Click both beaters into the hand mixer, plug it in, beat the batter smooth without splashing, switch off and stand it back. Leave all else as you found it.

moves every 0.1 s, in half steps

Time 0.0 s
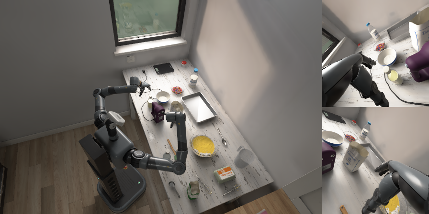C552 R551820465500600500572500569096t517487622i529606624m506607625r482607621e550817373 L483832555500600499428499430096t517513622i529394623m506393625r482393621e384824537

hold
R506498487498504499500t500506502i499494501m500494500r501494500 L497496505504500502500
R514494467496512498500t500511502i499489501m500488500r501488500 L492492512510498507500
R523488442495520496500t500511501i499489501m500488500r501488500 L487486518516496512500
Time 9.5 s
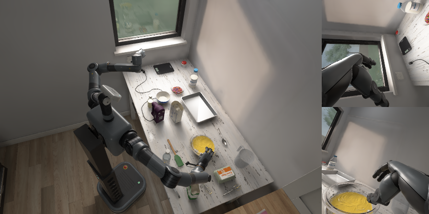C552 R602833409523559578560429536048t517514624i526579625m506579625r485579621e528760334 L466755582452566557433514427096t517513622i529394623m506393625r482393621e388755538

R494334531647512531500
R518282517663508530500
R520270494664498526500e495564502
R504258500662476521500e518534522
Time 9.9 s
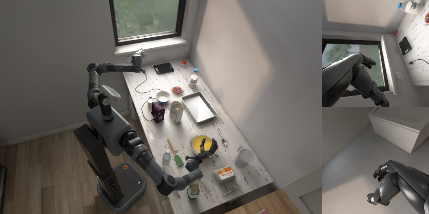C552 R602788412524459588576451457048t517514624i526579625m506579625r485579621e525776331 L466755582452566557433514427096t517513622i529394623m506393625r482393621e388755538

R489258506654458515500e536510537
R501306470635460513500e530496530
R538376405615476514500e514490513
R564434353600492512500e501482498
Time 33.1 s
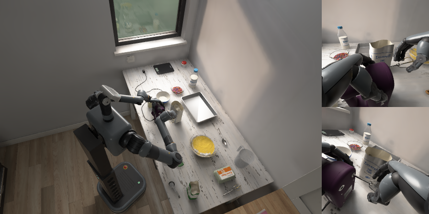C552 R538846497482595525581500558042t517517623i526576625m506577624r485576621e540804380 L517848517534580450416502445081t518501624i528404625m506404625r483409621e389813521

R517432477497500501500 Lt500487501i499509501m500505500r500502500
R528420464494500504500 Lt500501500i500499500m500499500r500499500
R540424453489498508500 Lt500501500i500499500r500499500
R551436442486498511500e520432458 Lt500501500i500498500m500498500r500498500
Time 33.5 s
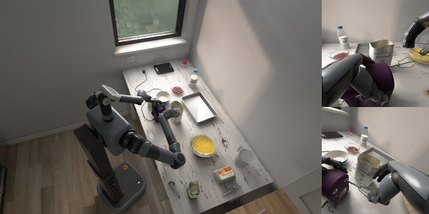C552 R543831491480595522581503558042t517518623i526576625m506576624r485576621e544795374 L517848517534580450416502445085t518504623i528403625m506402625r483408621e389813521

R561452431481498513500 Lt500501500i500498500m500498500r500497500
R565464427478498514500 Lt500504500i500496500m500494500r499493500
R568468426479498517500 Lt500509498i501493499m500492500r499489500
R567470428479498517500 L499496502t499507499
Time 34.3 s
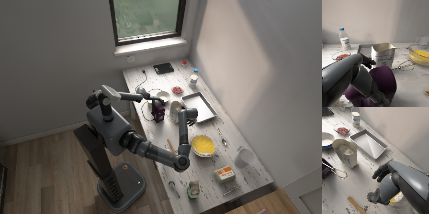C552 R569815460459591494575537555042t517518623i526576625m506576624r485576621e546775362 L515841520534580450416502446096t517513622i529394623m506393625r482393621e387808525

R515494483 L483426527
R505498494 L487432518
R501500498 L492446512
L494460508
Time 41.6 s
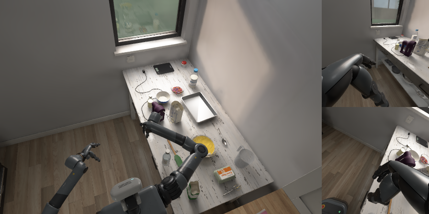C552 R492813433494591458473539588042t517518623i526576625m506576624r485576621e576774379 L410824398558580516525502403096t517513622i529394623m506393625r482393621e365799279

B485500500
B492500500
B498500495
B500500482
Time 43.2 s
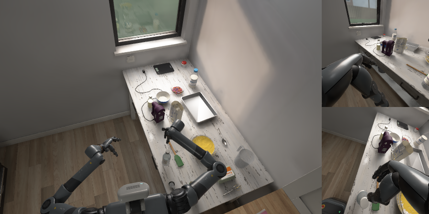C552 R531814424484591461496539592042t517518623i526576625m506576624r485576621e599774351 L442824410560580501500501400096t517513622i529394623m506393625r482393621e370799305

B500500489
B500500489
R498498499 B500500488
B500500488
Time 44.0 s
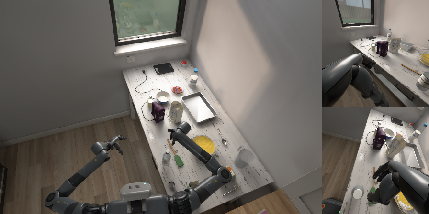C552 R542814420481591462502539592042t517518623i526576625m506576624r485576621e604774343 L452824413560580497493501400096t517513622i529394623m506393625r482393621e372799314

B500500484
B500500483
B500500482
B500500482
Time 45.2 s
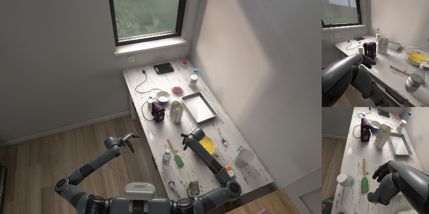C552 R563814411475591465517539591042t517518623i526576625m506576624r485576621e613774324 L474824418559580487477501403096t517513622i529394623m506393625r482393621e380799332

B500500487
B500500488
B500500489
B500500489
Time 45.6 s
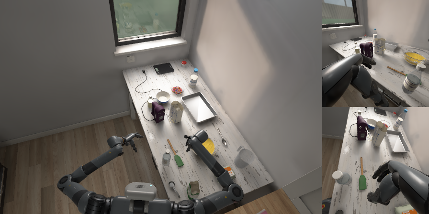C552 R568814408474591466520539590042t517518623i526576625m506576624r485576621e615774320 L479824418558580485474501404096t517513622i529394623m506393625r482393621e382799336

B500500490
B500500492
B500500494
B500500496
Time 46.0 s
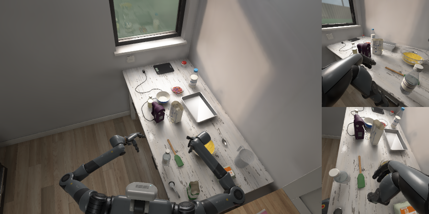C552 R572814406473591467522539589042t517518623i526576625m506576624r485576621e616774316 L483824418558580484471501404096t517513622i529394623m506393625r482393621e383799339

B500500497
hold
hold
hold
hold
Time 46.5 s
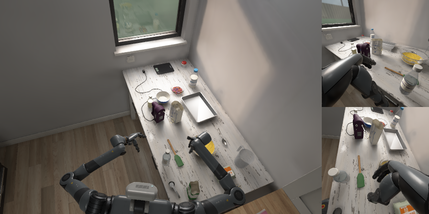C552 R572814405473591467523539589042t517518623i526576625m506576624r485576621e616774316 L484824418558580483471501404096t517513622i529394623m506393625r482393621e384799340

hold
hold
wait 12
R519508489503496499500t500497500i500503499m500503500r500503500
R542516476505490498500i500503499
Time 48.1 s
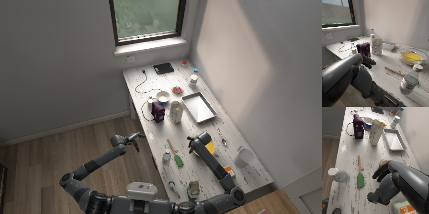C552 R574814405474591468522538590042t517518623i526576625m506577624r485576621e616774314 L483824418558580483471501404096t517513622i529394623m506393625r482393621e384799339

R562526463508486497500i500502500
R577532454510484498500
R585534451511482496500r500501500
R586534450511482496500
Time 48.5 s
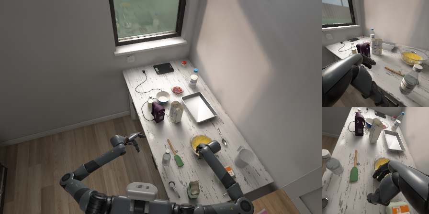C552 R590821396480594471512531594047t517515623i526579625m506579624r485579621e620765298 L484824418558580483471501404096t517513622i529394623m506393625r482393621e384799339

R586536450511482496500
R583536451511482496500
R583536451512480497500
R585536451512480497500e470412499
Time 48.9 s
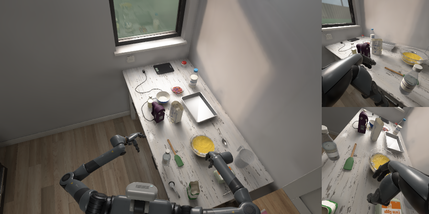C552 R608829385486596477498523597047t517515623i526578625m506579624r485579621e616743289 L484824418558580483471501404096t517513622i529394623m506393625r482393621e384799339

R587534452511482496500
R588534453511482496500
R588538449511482496500
R586538450512480497500
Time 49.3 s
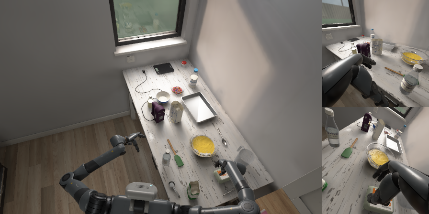C552 R628837375492598484485514598047t517515623i526578625m506579624r485579621e614738289 L483824418558580483471501404096t517513622i529394623m506393625r482393621e384799339

R586536450511480496500
R585536451511480494500
R586536450511480494500
R583536451511480496500
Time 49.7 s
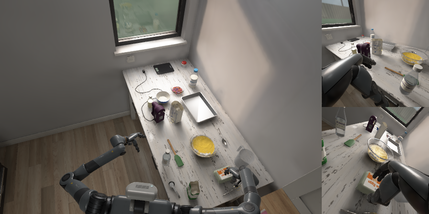C552 R647844364497600492472506596047t517515623i526578625m506579624r485579621e616744288 L483824418558580483471501404096t517513622i529394623m506393625r482393621e384799339

R577534454511482496500
R570530460508484497500
R555522468506488496500
R537516478505492498500
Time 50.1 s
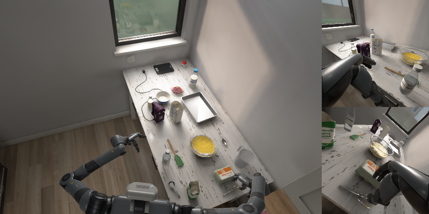C552 R662851356499600499461501592047t517515623i526578625m506579624r485579621e619755289 L484824418558580483471501404096t517513622i529394623m506393625r482393621e384799339

R519508489503496499500
hold
hold
hold
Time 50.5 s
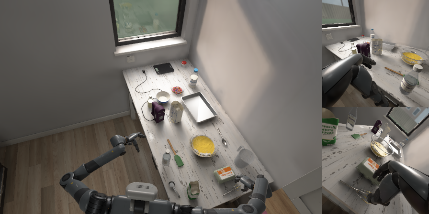C552 R664852354500600500459500591047t517515623i526578625m506579624r485579621e620757289 L483824418558580483471501404096t517513622i529394623m506393625r482393621e384799339

hold
hold
R499526502
R497552505e506548501
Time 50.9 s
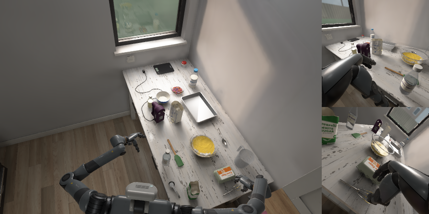C552 R664856355500600500459500591047t517515623i526578625m506579624r485579621e620759289 L483824418558580483471501404096t517513622i529394623m506393625r482393621e384799339

R496572509500498500500e506572496
R498578508e500582496
R497570505e496572498
R498552504e495554502
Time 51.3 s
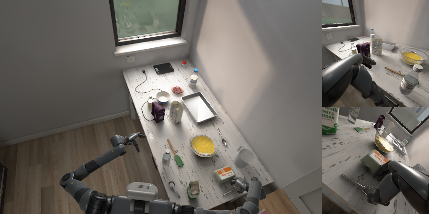C552 R664870356499600500458500591047t517515623i526578625m506579624r485579621e620775289 L484824418558580483471501404096t517513622i529394623m506393625r482393621e384799339

R499540502
R497536501
R497534501
R500532500
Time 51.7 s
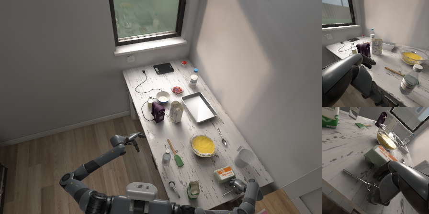C552 R663879356499600500458500591047t517515623i526578625m506579624r485579621e619783291 L483824418558580483471501404096t517513622i529394623m506393625r482393621e384799339

R502520501
hold
hold
R498498499
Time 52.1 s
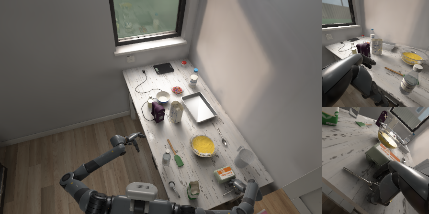C552 R664881356500600500458500591047t517515623i526578625m506579624r485579621e618785292 L483824418558580483471501404096t517513622i529394623m506393625r482393621e384799339

Rt500503500i500497500m500498500r500497500
Rt500505500i500495500m500496500r500495500
Rm500496500
Rt500504500i500495500m500496500r500495500
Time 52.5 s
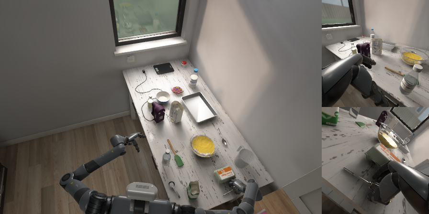C552 R664881356500600500458500591039t517519623i526574625m506576624r485575621e618785292 L483824418558580483471501404096t517513622i529394623m506393625r482393621e384799339

Rt500504500i500495500m500496500r500495500
Ri500495500m500496500r500495500
R500500500t500503500i500495500m500496500r500495500
Rt500504500i500495500m500496500r500495500
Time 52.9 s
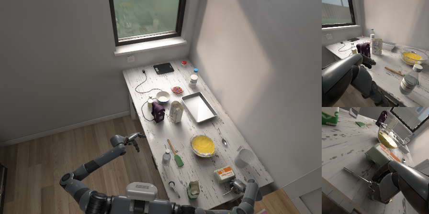C552 R664881356500600500458500591031t517522623i525569625m506571624r485569621e618785292 L483824418558580483471501404096t517513622i529394623m506393625r482393621e384799339

Ri500495500m500496500r500495500
Rt500504500i500495500m500496500r500495500
Rt500504500i500495500m500496500r500495500
Rt500504500i499495500m500496501r500495500
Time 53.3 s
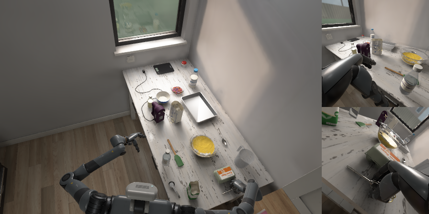C552 R664881356500600500458500591021t517526624i525562625m506566624r486563621e618785292 L483824418558580483471501404096t517513622i529394623m506393625r482393621e384799339

Rt500499500i500499500m500496501r500495500
Ri500501500m500495500r500495500
Rm500494500r500495500
Rm500494500r500494500
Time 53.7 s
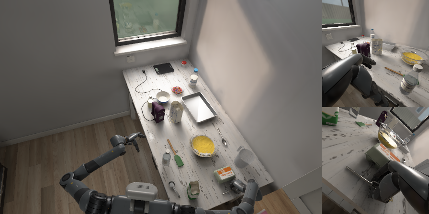C552 R664881357500600500458500591020t517525624i525562625m506561625r486558621e618785292 L483824418558580483471501404096t517513622i529394623m506393625r482393621e384799339

Rm500495500r500494500
Rm500494500
Rm500494500
Rt500506499i500496499m500499499r500501500
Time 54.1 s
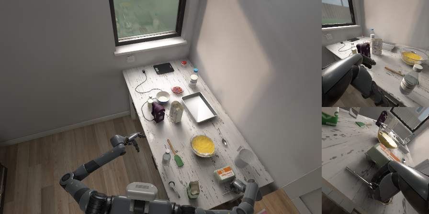C552 R664881357500600500458500591017t517524624i525563625m506554625r487552621e618785292 L483824418558580483471501404096t517513622i529394623m506393625r482393621e384799339

Rt500509498i500495498m500500498
Rt500510499i500495499m500500499r500500499
Rt500507499i500497499m500498499r500499500
Rt501506499i500498500
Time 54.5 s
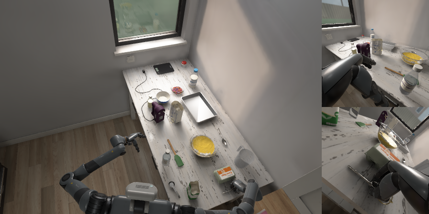C552 R664880356500600500458500591010t517531623i525558624m506556625r487552621e618785292 L483824418558580483471501404096t517513622i529394623m506393625r482393621e384799339

Rt501508498i500496499m500495498r500499500
hold
Rt500509498i500495499m500494498
Rt501510498
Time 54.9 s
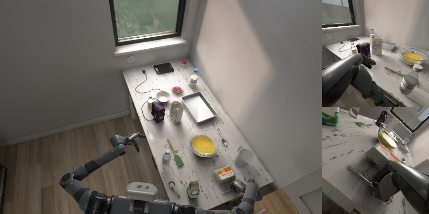C552 R663880356500600500458500591008t517532623i524557624m506556625r487552621e618785292 L483824418558580483471501404096t517513622i529394623m506393625r482393621e384799339

Rt501511497i500494498m500493497r500499500
R500498500t501513497i499493498
R500478500t501514496i499492497m500492497r500498500
R502450501
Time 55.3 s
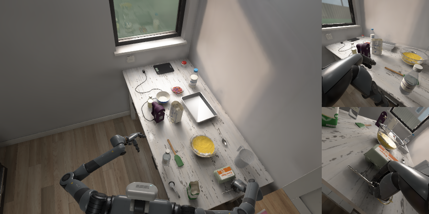C552 R664877357500600500458500591007t517533623i524557624m506556626r487551621e619783291 L484824418558580483471501404096t517513622i529394623m506393625r482393621e384799339

R501420498t501515495i499490496m500491496r500497499
R499402497
R498392504t501517494i499490496m500491495r500496498e505426476
R496392514498502499500e499432478
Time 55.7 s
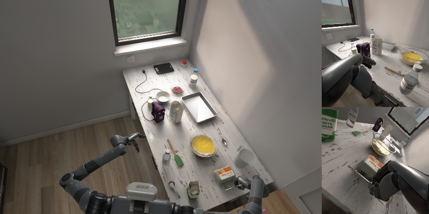C552 R664856357500600500458500591007t517532623i524557624m506555625r487550621e620768285 L483824418558580483471501404096t517513622i529394623m506393625r482393621e384799339

R490398531496502500500t502519493i499489496m500490495
R487406547493502501500
R482412562489504499500t502521493i499488496m500489495r500498499
R479420572488504497500t502522492i499487495
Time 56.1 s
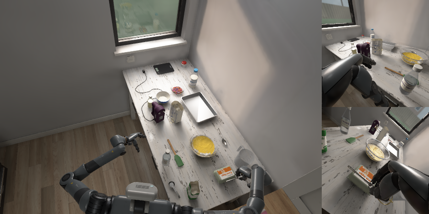C552 R660836368501600494461506592007t517533623i524557624m506555625r487550621e619756286 L483824418558580483471501404096t517513622i529394623m506393625r482393621e384799339

R478424576490504498500
R478426576490504498500
R480432570490504498500
R484440563490504498500
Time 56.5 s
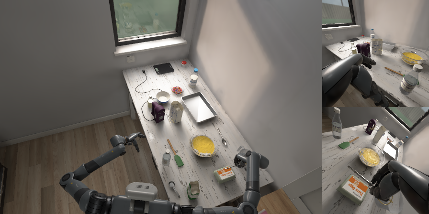C552 R656820383502599486464514592006t517533623i524556624m506555626r487550621e620760293 L483824418558580484471501404096t517513622i529394623m506393625r482393621e384799339

R487452551493504497500
R489466537496502498500
R494482517498500499500
hold
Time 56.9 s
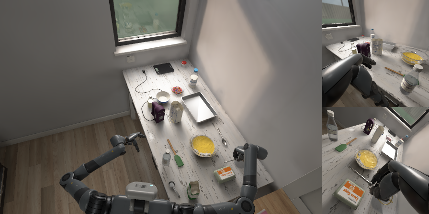C552 R654814390503598482465518592006t517533623i524556624m506555626r487550621e620764300 L483824418558580483471501404096t517513622i529394623m506393625r482393621e384799339

hold
R500500500t502523491i499487494m500488493
hold
hold
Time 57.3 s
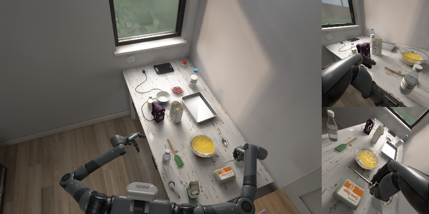C552 R654814390503598483465517592006t517533623i524556624m506555625r487550621e620764300 L483824418558580483471501404096t517513622i529394623m506393625r482393621e384799339

B500500506
B500500518
B500500532
R495498502 L496500500 B500500544
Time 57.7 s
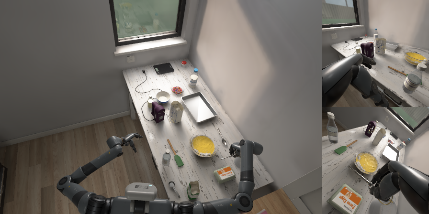C552 R647815400504598483459517590006t517533623i524556624m506555625r487550621e618764306 L475824417559580487477501403096t517513622i529394623m506393625r482393621e381799334

B500500553
B500500562
R497498501 L496500498 B500500569
B500500574
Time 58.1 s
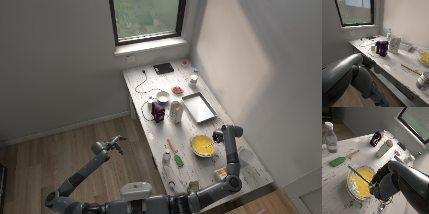C552 R620814428507598484443517580006t517533623i524556624m506555625r487550621e611764329 L448824412560580498496501400096t517513622i529394623m506393625r482393621e372799314

R498498499 B500500577
L498500499 B500500578
B500500577
B500500573
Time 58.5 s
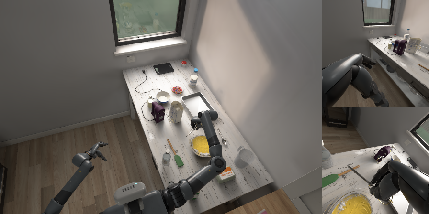C552 R581814453511598486426517565006t517533623i524556624m506555625r487550621e596764355 L417824398559580512519501402096t517513622i529394623m506393625r482393621e367799285

B500500567
B500500560
R503500499 L503498499 B500500551
B500500540
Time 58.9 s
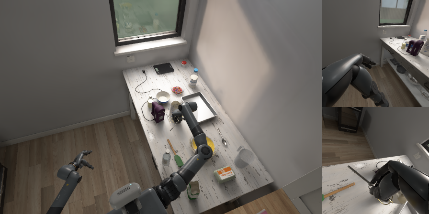C552 R552814465513598488417518552006t517533623i524556624m506555625r487550621e579764373 L399824385556580522534501406096t517513622i529394623m506393625r482393621e367799262

R504500500 L504498502 B500500528
B500500516
R507500499 L504500502 B501500505
L504500502 B505500500
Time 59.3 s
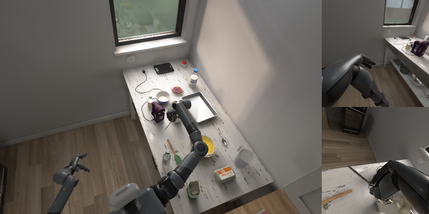C552 R542814469514598489414517548006t517533623i524556624m506555625r487550621e574764378 L393824380555580525540501408096t517513622i529394623m506393625r482393621e368799255

B511500499
B518500500
B525500500
B532500500
